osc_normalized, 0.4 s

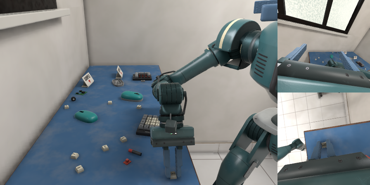R 470 -42 20, 18 37 -91, 90 -43 0, 18. L 428 96 431, 62 -78 -7, -78 -62 3, 110. Base. Camera 782 311 444, -46 -80 -38, -86 51 0

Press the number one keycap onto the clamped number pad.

[-0.031, -0.165, 0.346, 0.001, 0.001, -0.227, 0.70, 0.000, 0.000, 0.000, 0.000, 0.000, 0.000, -1.00, 0.000, 0.000, 0.000]
